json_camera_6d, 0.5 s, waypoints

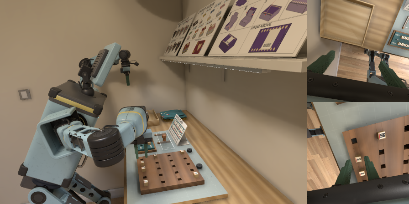R -55 253 933, 7 97 25, 99 -10 12, 32. L -191 -145 1481, 8 97 24, 16 23 -96, 110. Base. Camera 554, -8 -97 -24
{"right": {"position": [-0.055, 0.253, 0.933], "rotation": [-0.139, -0.234, 0.962, 0.988, -0.104, 0.117], "gripper": 0.032}, "left": {"position": [-0.191, -0.145, 1.481], "rotation": [0.984, -0.117, 0.136, 0.160, 0.225, -0.961], "gripper": 0.110}, "base": [0.000, 0.000, 0.000]}

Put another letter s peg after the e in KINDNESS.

{"right": {"position": [-0.054, 0.267, 0.932], "rotation": [-0.138, -0.228, 0.964, 0.988, -0.103, 0.118], "gripper": 0.032}, "left": {"position": [-0.191, -0.144, 1.482], "rotation": [0.984, -0.115, 0.137, 0.160, 0.226, -0.961], "gripper": 0.110}, "base": [0.000, 0.000, 0.000]}
